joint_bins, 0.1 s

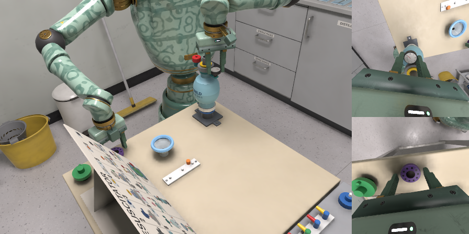R joints 70 62 -85 90 100 -83 28, 472 -391 21, 0 1 -100, -44 90 0, 66. L joints 96 10 -82 91 129 -120 -66, 456 -14 235, 0 -1 -100, -13 -99 1, 32. Torso joints 315. Base. Camera 1212 -322 712, -76 16 -63, 28 95 -10

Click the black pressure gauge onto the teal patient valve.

128 128 128 127 128 128 127 60 128 128 128 128 128 128 128 98 128 128 128 128
